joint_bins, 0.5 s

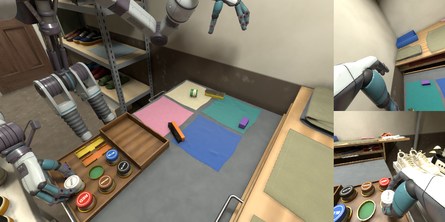R joints -31 26 12 130 12 -37 69, 365 -352 54, 37 43 -82, 75 -66 -1, 42, tips 22 26 153, 30 89 154, 6 87 155. L joints 36 44 5 126 32 -96 29, 634 427 420, 17 4 -98, -96 -22 -18, 119, tips 21 14 152, 30 -130 154, 6 -130 154. Torso joints 526. Base. Camera 804 -412 606, -39 66 -64, 87 50 -2

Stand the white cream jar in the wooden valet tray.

129 127 125 123 126 132 128 59 128 128 128 128 128 128 128 128 128 127 128 128 127 128 129 128 255 128 128 128 128 128 128 128 128 128 129 128 128 128
